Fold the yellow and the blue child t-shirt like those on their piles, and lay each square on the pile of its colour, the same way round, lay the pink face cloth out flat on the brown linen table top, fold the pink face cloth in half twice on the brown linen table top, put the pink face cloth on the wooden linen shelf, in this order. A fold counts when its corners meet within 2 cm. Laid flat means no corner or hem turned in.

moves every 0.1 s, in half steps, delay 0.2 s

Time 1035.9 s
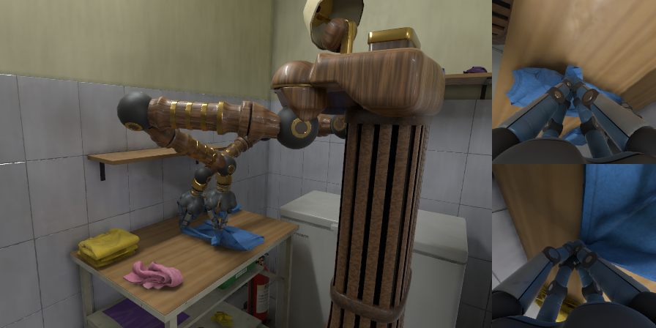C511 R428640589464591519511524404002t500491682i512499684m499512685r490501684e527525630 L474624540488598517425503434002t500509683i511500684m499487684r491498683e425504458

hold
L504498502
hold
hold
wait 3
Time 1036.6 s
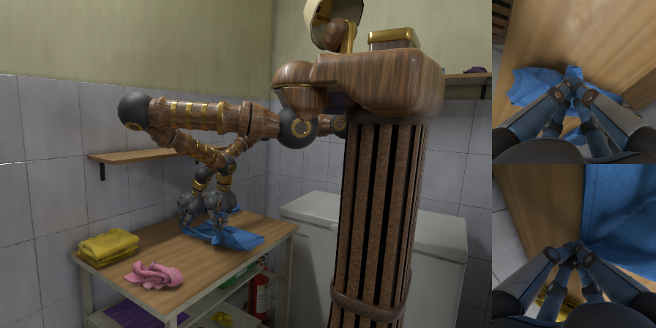C511 R428640589464591519511524404002t500491682i512499684m499512685r490501684e527525630 L474624541488598517425503434002t500509683i511500684m499487684r491498683e425504458

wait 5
R502502499 L503512500498502501500
R500504497 L503528500
R500506497498500501500 L503530500498504504500
R500506497 L503524500498506504500
L506516501497508502500
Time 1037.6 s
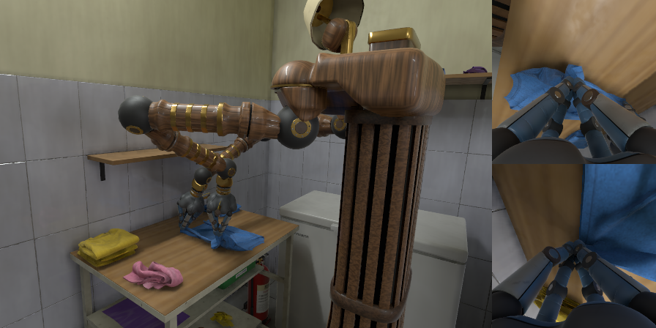C511 R427641588464591519511524404002t500491682i512499684m499512685r490501684e527527630 L474629541487598517424501435002t500509683i511500684m499487684r491498683e425508460

R503500500500500503500 L505506503495510504500
R504498502498500504500 L506500508495512507500
R505498503497500502500 L510498513495512507500
R505496503497500502500 L515500516495514507500e505492545
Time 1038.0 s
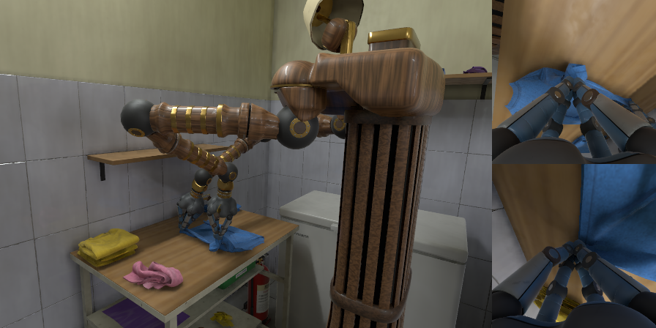C511 R427642588462591518510523403002t500491682i512499684m499512685r490501684e527527630 L474631541485598515419497441002t500509683i511500684m499487684r491498683e425509465

R507496505497500502500 L518500519494514505500e508492552
R508496507495500504500 L519500521494514505500e511492555
R508496507 L519500524494516505500
R508496507497498502500 L520498525493516508500
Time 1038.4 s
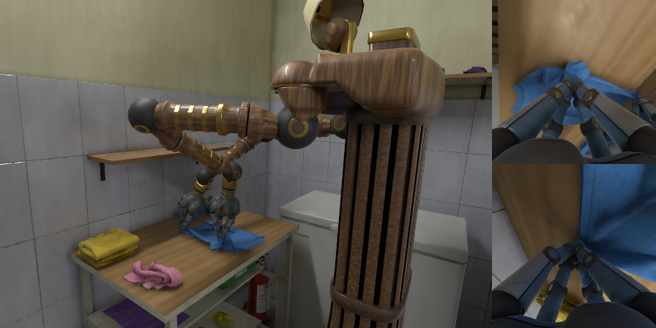C511 R428642589461591516510521403002t500491682i512499684m499512685r490501684e530528633 L477632545483598512414491451002t500509683i511500684m499487684r491498683e427507476

R508496507495498504500 L520498525493516508500
R507496509495500504500 L521500524494516505500
R509498508497500502500 L517502522492518503500
R508498507496500501500 L517502522491518505500
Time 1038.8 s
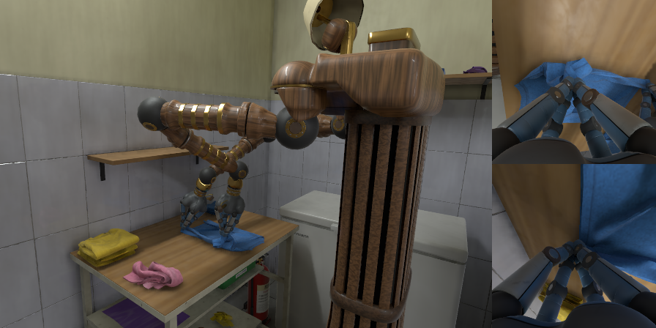C511 R429641591459590513510518402002t500491682i512499684m499512685r490501684e533528636 L481632551480597509409485462002t500509683i511500684m499487684r491498683e430506488

R508498507494500502500 L517500522491518505500
R508496507495500504500 L519500521492516503500
R508498507497500502500e508498507 L519500521492516503500
R508498507497500502500 L519502521491518505500
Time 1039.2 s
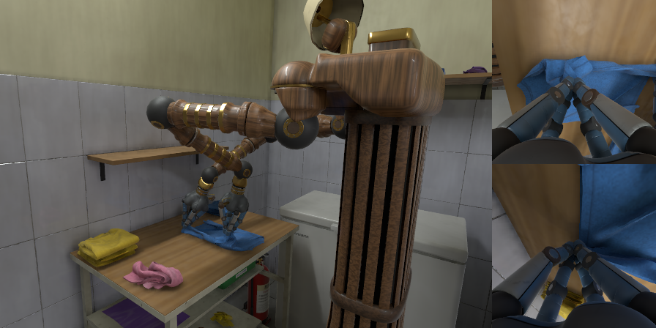C511 R431641593457590510510515402002t500491682i512499684m499512685r490501684e537529639 L484632556478597506405480476002t500509683i511500684m499487684r491498683e433505498

R508496507495500504500 L517502522491518505500e523490548
R508498507495500504500 L519502521491518505500
R506498508495500504500 L517502522491518505500
R506498508497500502500 L517502522491516502500
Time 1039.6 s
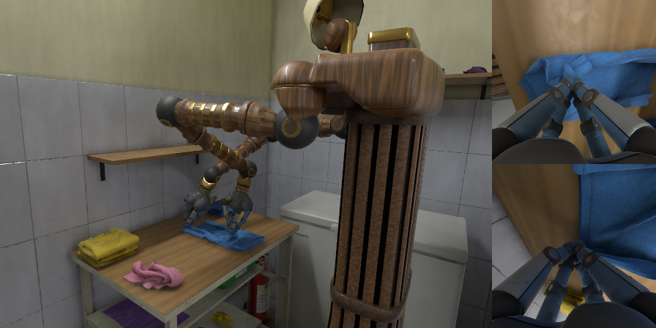C511 R432641594455589507509512401002t500491682i512499684m499512685r490501684e540528641 L488633561475597502403476491002t500509683i511500684m499487684r491498683e439503509

R507498505497500502500 L516502520491516502500
R505500503497500502500 L516504518491516502500
R507500505497500502500 L516506518490516503500
R507500505497500502500 L516506518490516503500
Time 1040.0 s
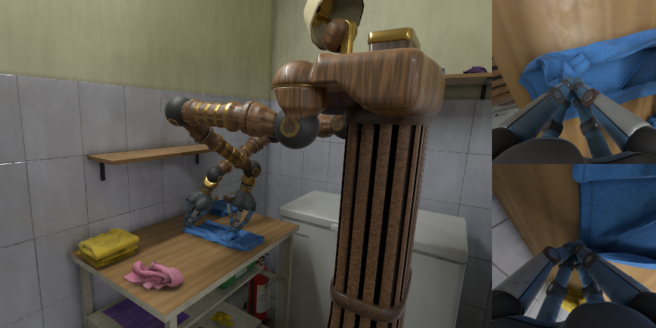C511 R433641596453588505509510401002t500491682i512499684m499512685r490501684e543529643 L491634565474597498404474505002t500509683i511500684m499487684r491498683e443504517

R507502505495500504500 L516506518491516502500
R505502503 L514508517491514502500
R505502503497500502500 L514510514491514502500
R504502502497500502500 L512510516494514502500e522504528
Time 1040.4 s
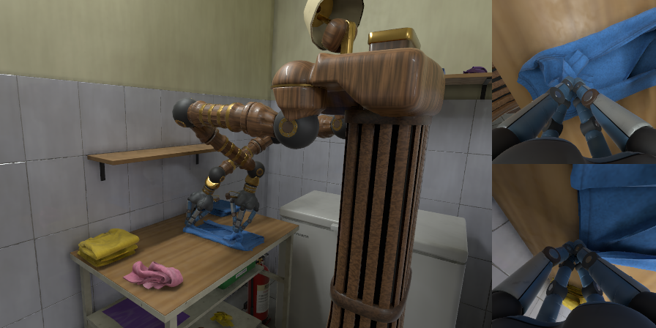C511 R434641597452588502509507401002t500491682i512499684m499512685r490501684e546531645 L495636570472596494406473519002t500509683i511500684m499487684r491498683e448505524

R504502502497500502500 L514508514494512502500
R504502502497500502500 L512508516494512502500
R505504503 L511512511493512501500
R505504503498500501500 L511512511493510501500
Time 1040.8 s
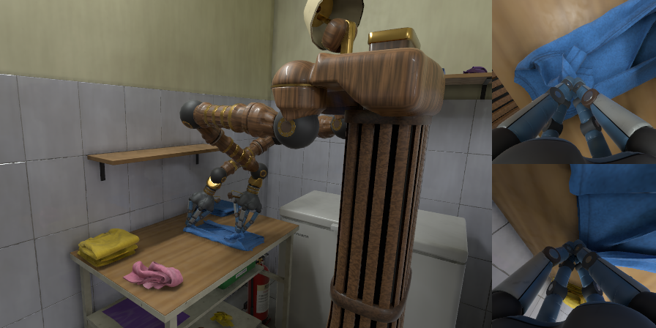C511 R434642598450587500509505400002t500491682i512499684m499512685r490501684e548532647 L497638573470595492408473530002t500509683i511500684m499487684r491498683e453507530

R504502502497500502500 L510512510494508502500
R503502500 L510510510494508502500
R502502499 L509508508496508501500
R502500499 L504504505
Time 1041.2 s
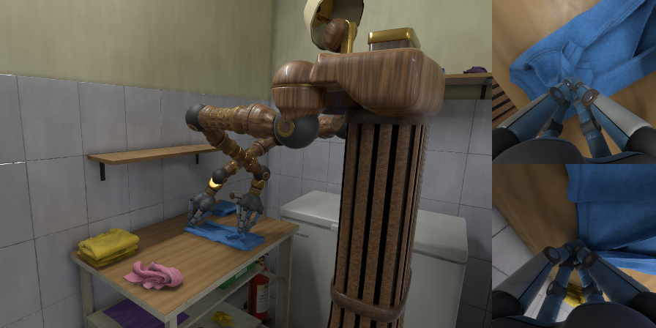C511 R435643599449586498509503400002t500491682i512499684m499512685r490501684e550534648 L499641576468594489411474538002t500509683i511500684m499487684r491498683e457510535

L502502499
hold
hold
hold
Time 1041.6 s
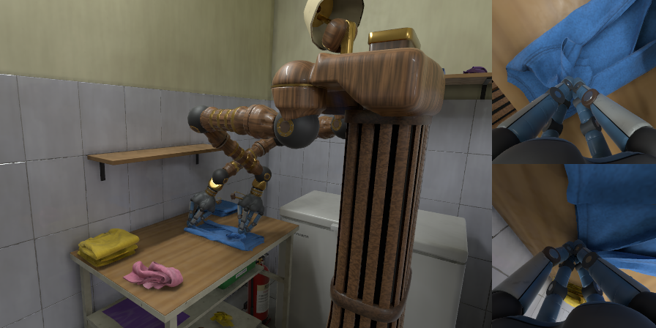C511 R435643599449586498509503400002t500491682i512499684m499512685r490501684e550534648 L500642577468594489412475540002t500509683i511500684m499487684r491498683e458511536

hold
L500498497
R499498496 L499498496
hold
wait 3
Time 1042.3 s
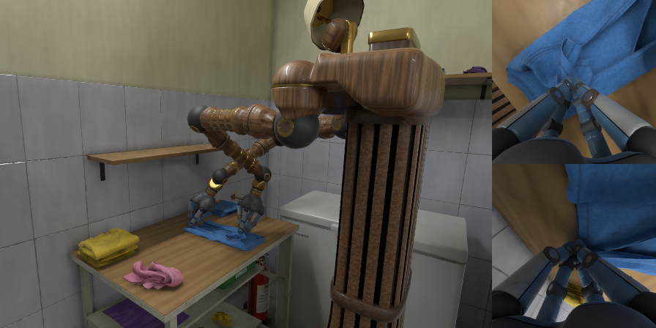C511 R435643599449586498509503400002t500491682i512499684m499512685r490501684e550534647 L500642577468594489412475539002t500509683i511500684m499487684r491498683e458510535

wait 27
L502498499500500497500
L506498501502500496500
L507500502502500496500
L508500501502502493500
L508500501504502492500
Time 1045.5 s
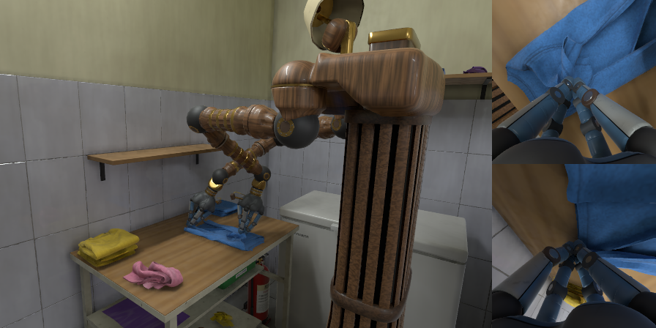C511 R435643599449586498509503400002t500491682i512499684m499512685r490501684e550534647 L501642577470595489411476539002t500509683i511500684m499487684r491498683e457511535

L508500501504500492500
L506498501502500493500
L506498501501500494500
hold
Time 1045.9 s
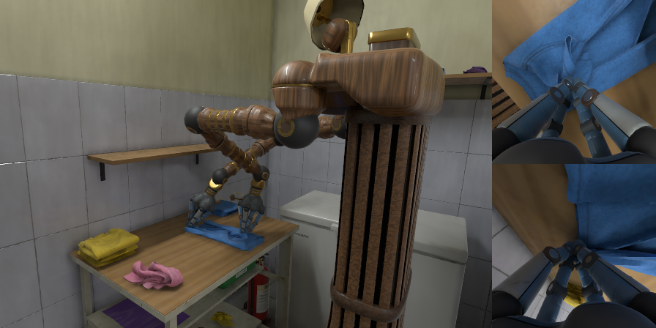C511 R435643599449586498509503400002t500491682i512499684m499512685r490501684e550534647 L502642578475597491410481540002t500509683i511500684m499487684r491498683e455511532

hold
hold
Rt500509495i487501494m501485493r514499494 L502500499t500485493i480500490m500520489r519502491
R500500497504500499500t500497499i495501496m501494496r504499497 L504500499502500499500t500496496i495500496m500509493r507502495
R502500499506500498500t500491497i504501497m501506496r492499497 L506500501t500509497i506500495m501495495r492502496
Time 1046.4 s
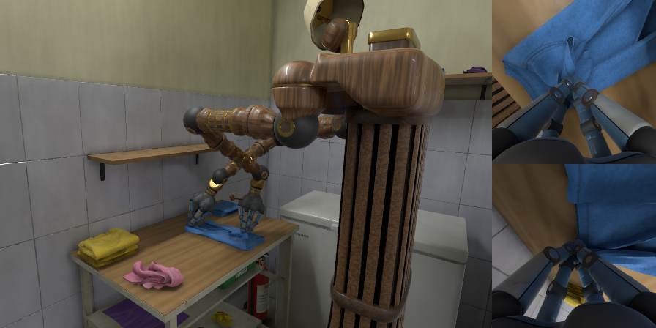C511 R435643599449586498509503400002t500490682i512499684m499512685r490501684e550534647 L503642579477597491410482540002t500509683i511500684m499487684r491498683e455512532

R502498499506500495500t500489498i512502495m501505493r493500494 L507500502t500515496i506500493m500490495r485502497e504502505
R501498502508500494500t500488500i517502497m501514495r486500498 L508500504i517500497m500488496r484501498e508496507
R501498502508500494500t500493499i515502495m501515496r489500498 L508498504i514500498m500490499r490500499e504502505
R504500502508500494500i506500499m500509501r493500500 L508498504i508500501m500496501r496500499e501508504
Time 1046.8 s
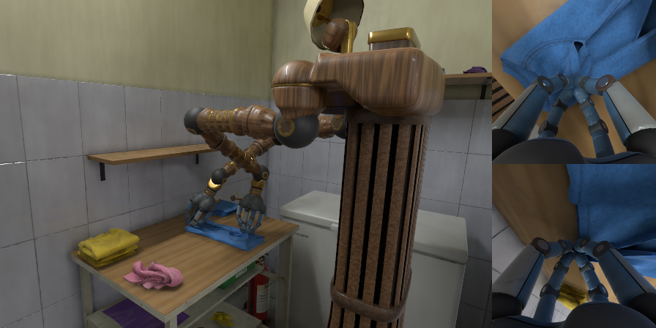C511 R435644600452588503509508401017t500479680i520500680m500516678r484500679e547532646 L504643580477597492410482539022t500521679i517500678m500480678r480500680e456512533

R504500505509500495500i499500499m500502501 L507498505i500499500e502504503
R505500506509500495500r499500500 L507500505e502504503
R507498509508502494500 L507498505i498500500m500501500e502504503
R507498509508502494500 L508498504e502504503
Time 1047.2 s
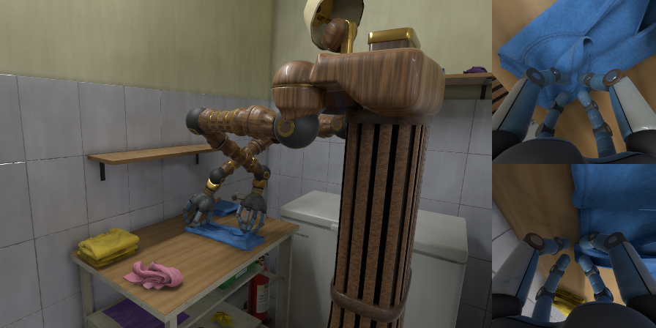C511 R436644602455589508509513401029t500477679i525500678m500525679r477500679e545530645 L506642581477597492410482539029t500524679i525500679m500475679r476500679e457512534

R509498511508500494500 L508498504e502502503
R510498513506500495500 L508498504e502502503
R511498514 L507496505e504500505
R512500516 L505496503
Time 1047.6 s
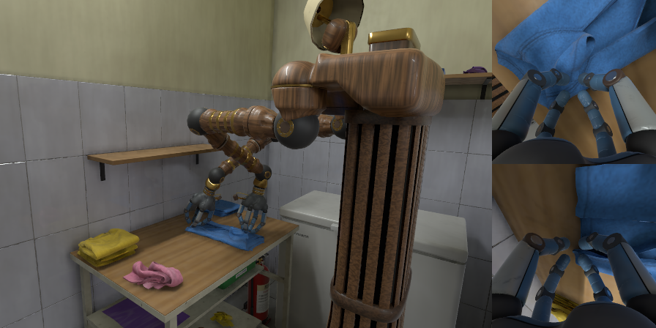C511 R438644605459590513509518402028t500477679i524500678m500524679r476500679e543527644 L507642583477597492410482539029t500524679i524500679m500476679r476500679e458513536

R514498517 L505496503
R512498516 L504498502
R510498513 L504498502
hold
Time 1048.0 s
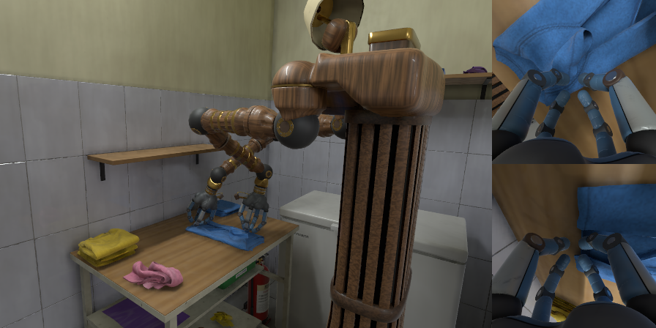C511 R441644609459590513509518402028t500477679i524500678m500524678r476500679e546527646 L508642584477597492410482539029t500524679i524500679m500476679r476500679e459512537

hold
hold
R502492499501498502500t500494500i505500500m500505500r494500500 L500492497503496498500t500505500i505500500m500495500r495500500
R503486500503496500500t500493500i506500500m500507500r493500500e497490500 L500486497506492495500t500507500i507500500m500493500r493500500
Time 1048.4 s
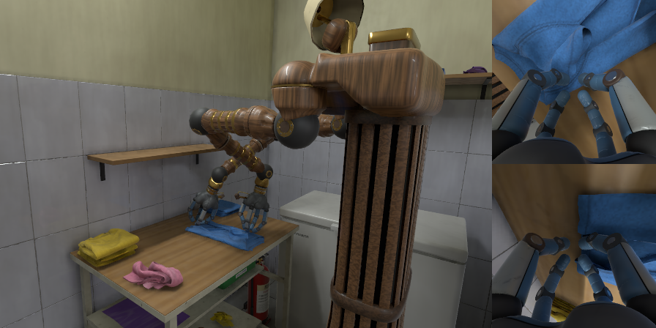C511 R441644610459590513509518402028t500477679i524500678m500524678r476500679e547527647 L509642584477597492410482539029t500524679i524500679m500476679r476500679e460513537

R506482501503496500500e498482501 L502482496507490492500m500494500
R506480501503496500500t500497500i503500501 L502482493505490491500
R507480502504496502500 L501482494507488489500
R508482504504494502500 L502484496508486488500
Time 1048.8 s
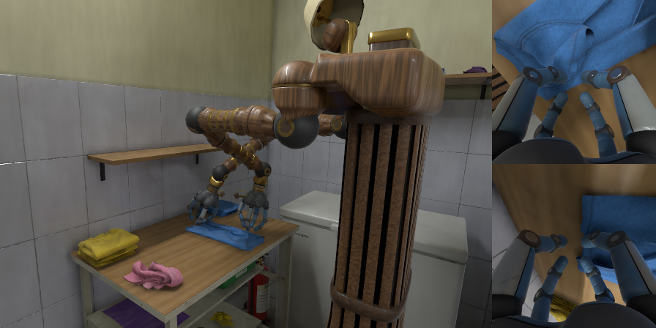C511 R442641611458590513512520403041t500470679i530500678m500531678r470500679e547523648 L509639584483598495407485532042t500531679i530500679m500470679r470500679e455511532

R508486504504494502500 L502488493508486488500
R510490503504494502500 L504494492510486490500
R512494506504494502500 L505496493508486488500
R512496508504492502500 L505498493508484488500
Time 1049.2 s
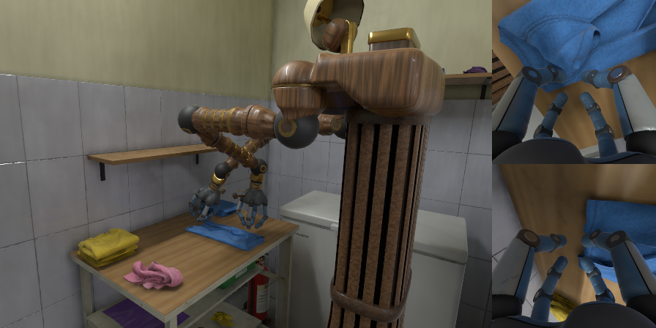C511 R444638612456589514516523404042t500469679i531500679m500531679r470500679e550520649 L510636583491600500403491521042t500531679i531500679m500469679r469500679e449511526

R515498509504492502500 L507500492510484487500
R515498509504494502500 L505500491510484487500e473510463
R516498510504494502500 L505498491510484487500
R519498511504492502500 L508498491510486487500
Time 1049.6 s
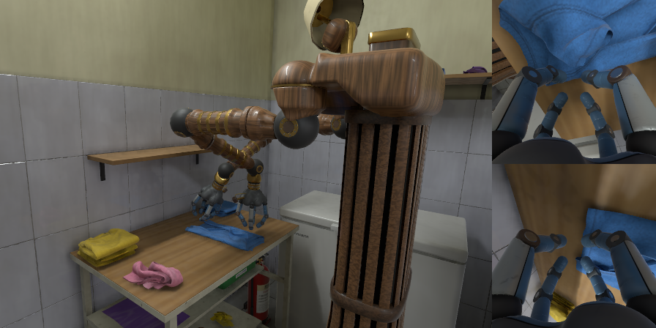C511 R446637614454588514521526406042t500469679i531500679m500531679r469500679e553520651 L511636583500600506400500509042t500531679i531500679m500469679r469500679e444514518

R520498512504492502500 L509500493508486488500
R519500511504494502500 L511502491508486488500
R519500511504494502500e508494504 L509500493508486488500
R519498511504494502500e508492504 L508500491510486490500
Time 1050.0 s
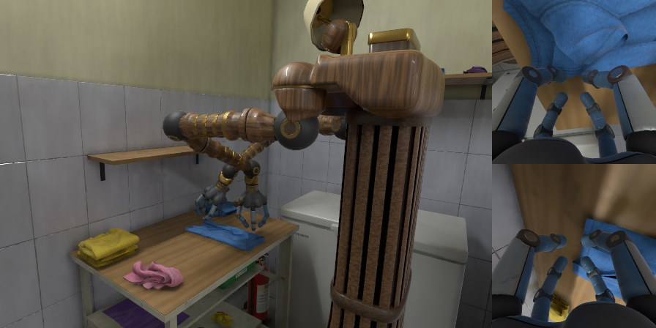C511 R450637617452586514525530408042t500469679i531500679m500531679r469500679e558519654 L514636582508599513400509498042t500531679i531500679m500469679r469500679e440518511

R519498511503494500500e512496506 L510500490508488491500
R519500511503496500500e512498506 L509502493508488491500
R516498510504496502500e512498506 L508500494507490492500
R512498508e512500506 L508500494505492493500
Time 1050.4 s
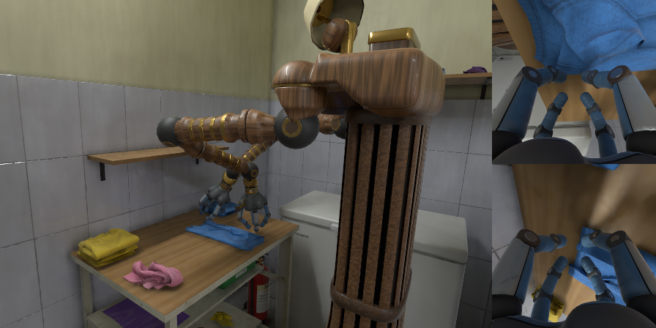C511 R454638620451586515529532410042t500469679i531500679m500531679r469500679e561517655 L516637581514597521402516489042t500531679i531500679m500469679r469500679e436523504

R508498504
R503498500500498500500
L500498497
hold
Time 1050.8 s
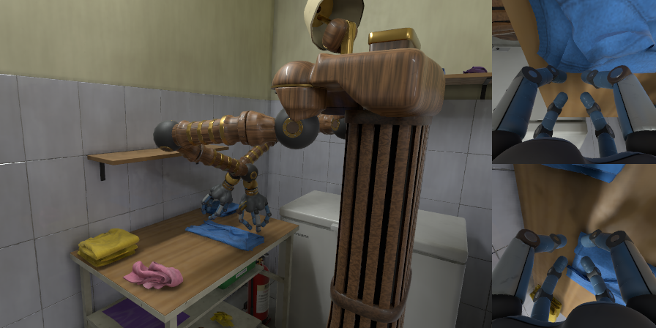C511 R456637622450585515531533411042t500469679i531500679m500531679r469500679e563517656 L517637580516596523403519486042t500531679i531500679m500469679r469500679e435525501

hold
R500502497 L500504497
R502508499 L500510497
R502512499 L500512497
R502512499500502500500 L499514498
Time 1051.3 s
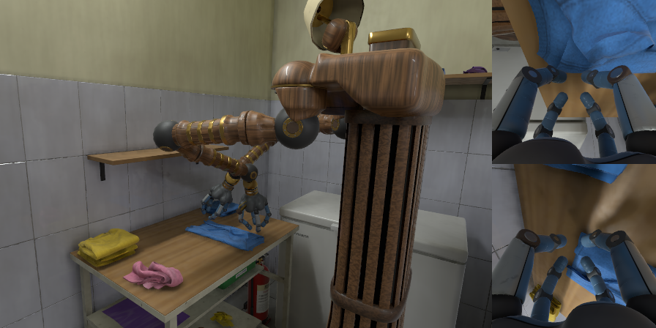C511 R456638622450585514531533411042t500469679i531500679m500531679r469500679e563518656 L516638580516596523403519486042t500531679i531500679m500469679r469500679e435526501

R500512497 L499516498500500500500
R500514497 L500516497
R500514497 L500516497499500498500
R502512499 L500516497
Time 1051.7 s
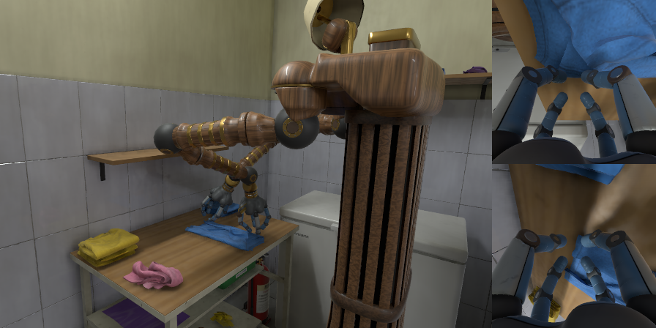C511 R456641622450585515530533411042t500469679i531500679m500531679r469500679e563520656 L516641580516596523403519486042t500531679i531500679m500469679r469500679e436528501

R502510499 L499514498
R502508499 L500510500
R500504497
hold
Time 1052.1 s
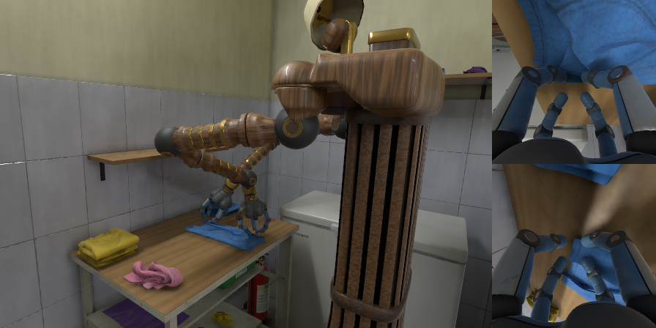C511 R456644622450585515530533411042t500469679i531500679m500531679r469500679e563523656 L516645580517596522403520486042t500531679i531500679m500469679r469500679e436531502

hold
Rm500500501
Rt500505500i494500500m500496501r505500500
R503500498 L500500497
Rt500505500i494500500m500495500r505500500
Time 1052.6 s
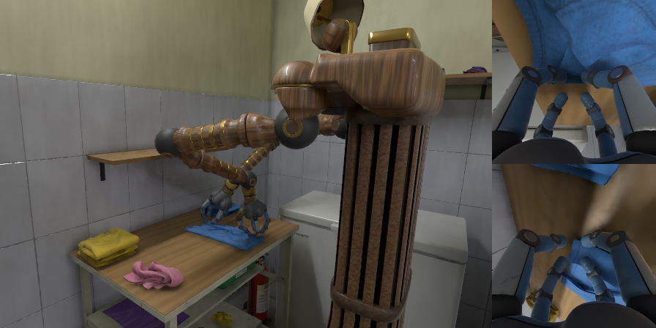C511 R456645622450585515530533411041t500470679i530500679m500530679r470500679e563523656 L516645581517596522403520486042t500531679i531500679m500469679r469500679e436531502

R502500496t500505500i494500500m500494500r505500500
R502500496t500505500i494500500m500494500r505500500 L500500497
R503500495t500505500i494500500m500494500r505500500 L500502497
R505500496t500505500i493500500m500494500r506500500
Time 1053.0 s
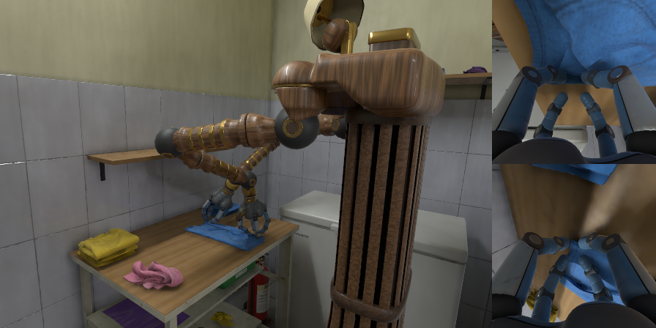C511 R456645622450585515530533411027t500477679i522500680m500524679r476500679e563523656 L516645580517596522403520486042t500531679i531500679m500469679r469500679e436531501

Rt500505500i494500500m501494500r506500500
R503500498t500505500i493500499m501494499r506500499 L502500499
R503500495t500505500i493500499m500494499r506500499
Rt500505500i493500500m500494500r506500500
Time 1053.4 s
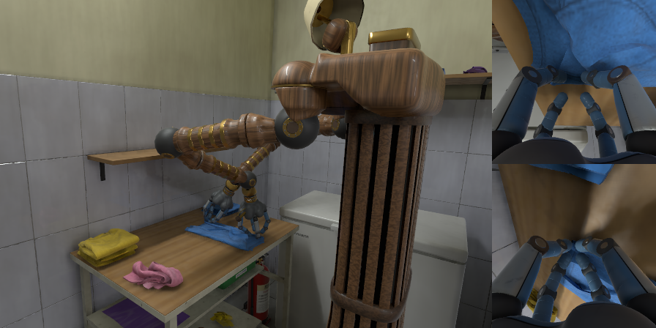C511 R457645622450585515530533411014t500483679i515500680m500517679r483500679e564524656 L516645580516596522403520486042t500531679i531500679m500469679r469500679e436531502

R503500498t500505500i494500500m500495500 L500500497t500500499
R503500498t500506500i492500500m501494499r505500500
R505500496t500506499i490501499m501492498r506500499 Lt500501500
Rt500508499m502491499r507500500
